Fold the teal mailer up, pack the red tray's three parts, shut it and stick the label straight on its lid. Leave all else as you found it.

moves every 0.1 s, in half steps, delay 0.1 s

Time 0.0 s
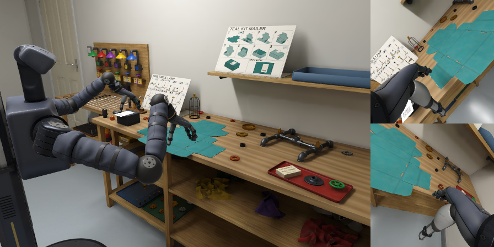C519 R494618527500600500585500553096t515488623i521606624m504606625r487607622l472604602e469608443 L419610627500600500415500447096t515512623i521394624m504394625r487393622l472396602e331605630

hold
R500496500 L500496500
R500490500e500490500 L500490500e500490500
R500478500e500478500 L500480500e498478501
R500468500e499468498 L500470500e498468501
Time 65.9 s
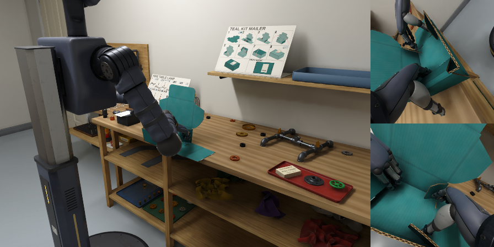C519 R489643584493597523574490567092t514494625i520600626m504601625r487602621l473597606e485600476 L459645621506596529418488556095t514510623i521400626m504400625r488398622l472402605e362581620

R558498447502504493500i501502499
R565496428503508489500t501497499e521476426
R560494425504512484500t500498500e512476424 Lr500501500
R549490428503516482500t498500500i500502499
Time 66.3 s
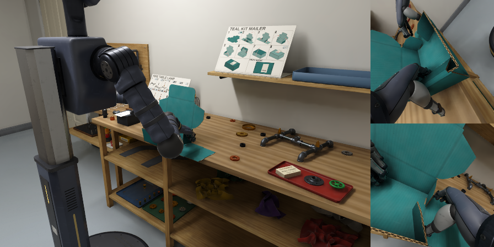C519 R498641575500597524576484563094t517492624i522599626m504601625r487602621l473597606e487598466 L459646621506596528418489556095t514510623i520400626m504401625r488398622l472402606e362581620

R538490434503522481500 Lt501496501i501499500
R528488438504528478500t498501500
R523490442504530478500i500504499 Lt501498501
R518492453503526482500 Lt501500500i501499500m500499500
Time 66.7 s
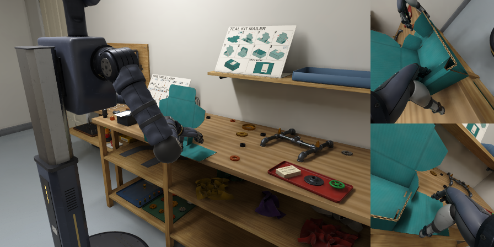C519 R506638559518595526581471550093t515492624i521597627m504601625r487602621l473597606e484596453 L460646621506596528418489556093t514508624i520399626m504401625r488398621l472402606e362581620

R514496469501518487500 Lt501500500i501498499
R510500485500510494500 Lt501497501i501500500
Lt501493502i500502500m500501500
hold
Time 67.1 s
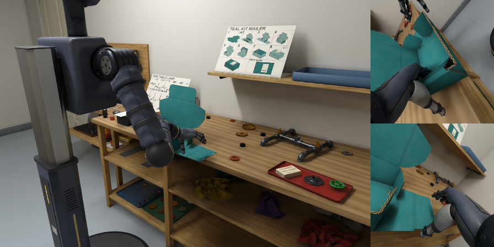C519 R509636552531592525584462538094t515492624i521601626m504601625r487602621l473598606e479597449 L459646621506596528418489556096t514511623i520399626m504400625r488398621l472402606e362581620

Lt501494502r500502500
Lt501497501i501500500
Lt501498501i501499500m500499500
R505504505 Lt501498501
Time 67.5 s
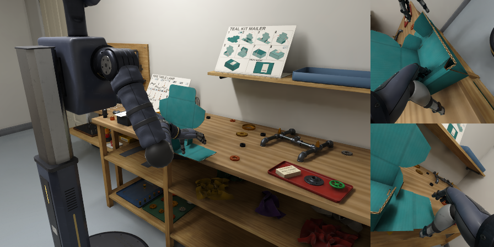C519 R509636551531592525584461538095t515492624i521601626m504601625r487602621l473598606e479597449 L459646621506596528418489556094t514509624i520399626m504401625r488399621l472402606e362581620

R508506506 L499536496t501495501i500501500r500502501
Lm500501500
Lt501495501
Lr500501500
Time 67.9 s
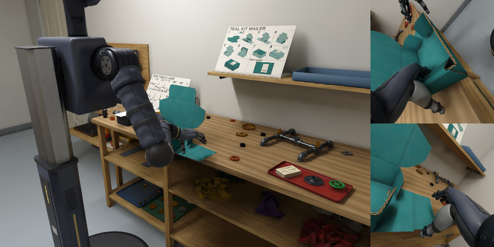C519 R509637552531592525584462538095t515492624i521601626m504601625r487602621l473598606e479597450 L460646621507596528418490556093t514507624i520400626m504400625r488398622l472402606e361581620

Lt501499501i501499500
Rt500506501i500499500m500496500r500495500l499495502 Lt501502500i501498500m500499500
R506500507498494499500t500513501i500491500m500488500r500487500l499488503e516492500 Lt501502500
R507496509495484497500t500513500i500490499m500488500r500487500l499488503e528486494 Lt501501500m500498500
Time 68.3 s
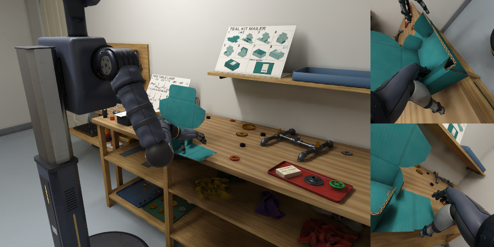C519 R509637552531592525584462538090t515495625i521600626m504599625r487599621l473593608e479597450 L459646621507596528418490556095t514509624i520399626m504401625r488398621l472402606e361581620

R508490514493474498500t500510499i500491499m500488500r500487500l500488501e535478492 Lt501499501m500499500
R505486517491468496500t500509500i500491500m500488500r500487500l500488500e541470491 Lt501495502i501501500m500501500
R505482519490464494500t500511500i500488500m500488500r500487500l500489500 Lt502493502
R508482521492464494500t500512500i500488500m500488500r500488500l500496500
